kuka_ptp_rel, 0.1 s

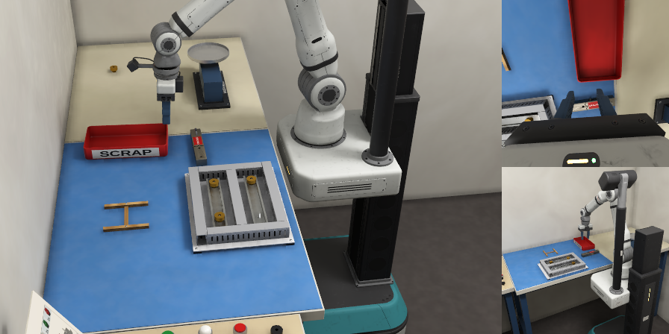R joints -7 11 115 0 50 11, 505 55 974, 6 0 -100, -7 -100 -1, 42. Torso joints 431. Base. Camera 529 1731 1959, -12 -81 -57, -99 15 0

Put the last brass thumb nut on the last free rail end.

PTP_REL {A1 3.46, A2 1.01, A3 -1.48, A4 0.35, A5 0.36, A6 -4.27}
